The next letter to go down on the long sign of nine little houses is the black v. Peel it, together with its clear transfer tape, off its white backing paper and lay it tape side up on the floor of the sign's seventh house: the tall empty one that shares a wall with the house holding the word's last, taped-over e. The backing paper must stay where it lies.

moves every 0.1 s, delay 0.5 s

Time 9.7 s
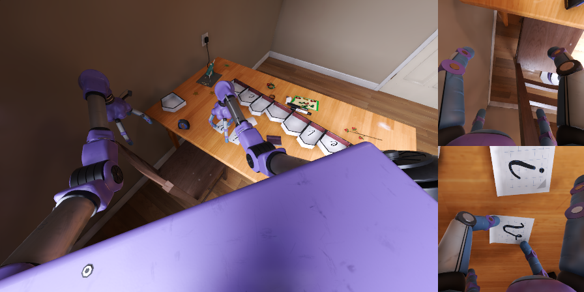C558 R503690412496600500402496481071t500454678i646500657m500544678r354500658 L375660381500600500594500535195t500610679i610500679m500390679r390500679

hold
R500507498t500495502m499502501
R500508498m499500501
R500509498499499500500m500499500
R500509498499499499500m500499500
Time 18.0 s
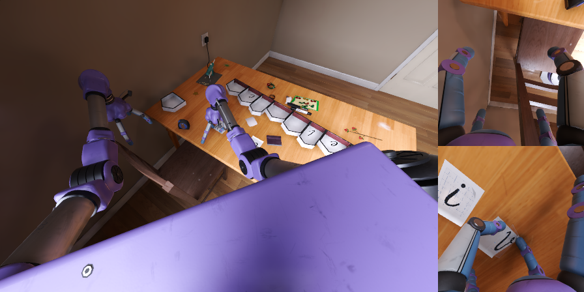C558 R494690404501600499418501557037t500471679i646500658m500528679r354500658 L375660381500600500594500535195t500610679i610500679m500390679r390500679

hold
R498500501
R499500501
R499498503500502501500
R500495505501503501500
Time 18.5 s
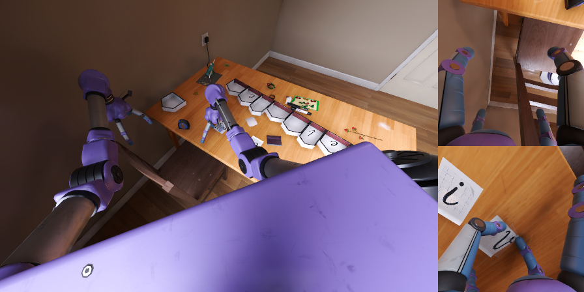C558 R494690404501600499418501557034t500473678i645500658m500526679r355500658 L375660381500600500594500535195t500610679i610500679m500390679r390500679

R499493505501503501500i502500498r498500498
R498493504
R498493505
R498494505
R499496503
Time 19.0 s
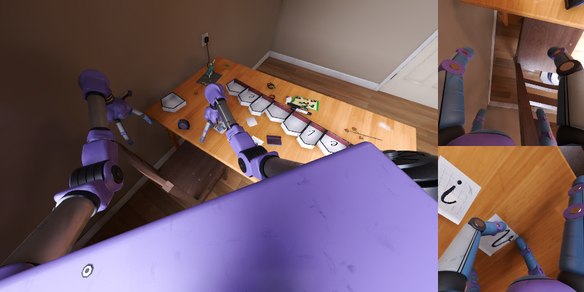C558 R493690405500600499418501558035t500473678i645500659m500527679r355500659 L375660381500600500594500535195t500610679i610500679m500390679r390500679

hold
hold
R502499499504503505500t500505500i502500498m500495500r498500498
R505497499508506510500t500503500m500498499
R507496498511508513500t500508496i499500500m500487494r501500500
